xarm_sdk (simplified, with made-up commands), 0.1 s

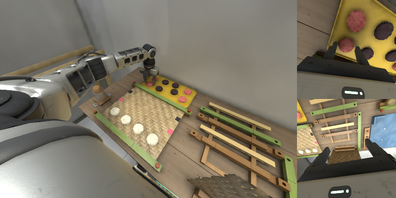R 383 -264 1097, 0 0 -100, 0 -100 0, 110. L 572 314 792, 7 1 -100, 10 -99 0, 56. Base. Head 31 49. Camera 107 41 1223, 57 34 -75, 52 -85 0
right.set_servo_cartesian([383.2, -264.5, 1096.8, 180.0, 0.0, -0.1])
right.set_gripper_position(850)
left.set_servo_cartesian([572.3, 313.5, 791.7, 180.0, -4.3, 5.9])
left.set_gripper_position(429)
base.move(0.0, 0.0, 0.0)
head.move(31.3, 48.5)

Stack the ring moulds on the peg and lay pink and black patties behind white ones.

right.set_servo_cartesian([383.1, -264.5, 1096.8, 180.0, 0.0, -0.1])
left.set_servo_cartesian([573.2, 314.1, 780.7, 179.9, -4.4, 5.9])
left.set_gripper_position(406)
base.move(-0.1, 0.0, 0.0)
head.move(31.2, 48.5)
